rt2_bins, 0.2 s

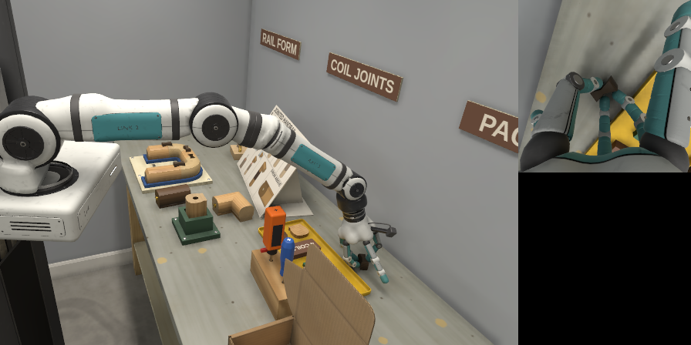R 840 155 806, 31 -1 -95, -95 2 -31, 23, tips 0 -19 146, 111 -36 131, 12 17 146, -11 16 146, -112 -37 130. Base. Camera 462 -739 1520, 6 89 -45, 100 -3 7

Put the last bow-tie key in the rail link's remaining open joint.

0 128 128 128 128 128 128 229 128 130 128 128 128 128 127 126 128 129 126 128 128 128 128 128 128 128
